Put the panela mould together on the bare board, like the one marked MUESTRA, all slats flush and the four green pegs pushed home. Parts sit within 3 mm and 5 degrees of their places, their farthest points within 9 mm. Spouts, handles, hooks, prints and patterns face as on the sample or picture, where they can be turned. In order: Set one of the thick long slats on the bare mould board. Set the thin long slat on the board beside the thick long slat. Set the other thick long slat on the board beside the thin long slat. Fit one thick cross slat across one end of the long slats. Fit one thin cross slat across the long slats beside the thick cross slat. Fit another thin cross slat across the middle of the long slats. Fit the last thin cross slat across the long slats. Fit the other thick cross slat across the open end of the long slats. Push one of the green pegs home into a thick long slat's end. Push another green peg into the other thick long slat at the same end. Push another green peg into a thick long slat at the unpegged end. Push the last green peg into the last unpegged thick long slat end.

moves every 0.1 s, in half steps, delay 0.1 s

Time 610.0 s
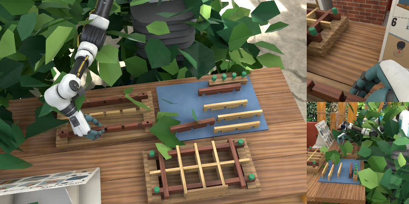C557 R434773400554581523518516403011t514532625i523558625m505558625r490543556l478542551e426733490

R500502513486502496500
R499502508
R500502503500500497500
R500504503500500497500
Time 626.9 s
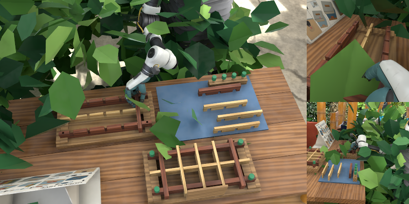C557 R471775432505584446401499488012t515533625i523560625m507561625r489543556l478542551e482759537

R505436503498498501500t500495500i500505500m500505500
R511432504497494500500t500494500i500506500m500506500r500500503l500500502
R529444504497482497500t500496500i500503500m500503500r500498506l501498505
R547466503496470495500r500499504l500499503
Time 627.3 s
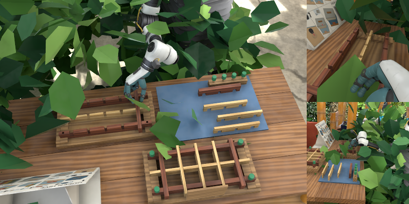C557 R472764432507583445401499485023t515528625i524566625m507566625r490543558l478542552e481757535

R561486504496464493500r500498505l501498505
R565494503495462491500r501498504
R568496503492460491500l501499504
R568496503492460491500r500500502l500500502
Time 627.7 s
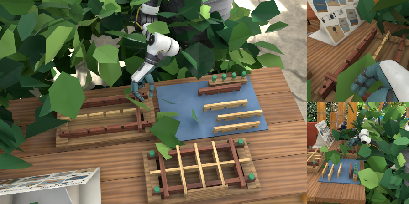C557 R485762432524581447407503462024t515527625i524566625m507566625r490540564l479539558e480758539

R567496501492460491500r500500502
R565496500495460491500l500500501
R567498501495460491500r500500501
R567496501494460492500
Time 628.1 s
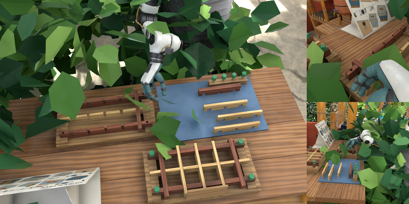C557 R498761432543577453422506438024t515527625i524566625m507566625r490540566l479539559e480759541

R567496501492460491500
R567496501492460491500
R567496501495460491500
R567496499495460491500
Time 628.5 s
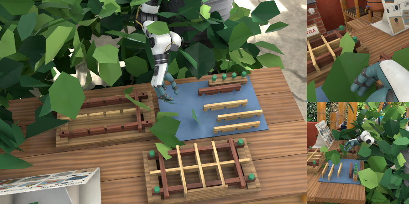C557 R512761432559572463442506419024t515527625i524566625m507566625r490540566l479539560e480760542

R567496499495460491500
R567498499492462491500
R567496499492462491500
R568498500494460492500
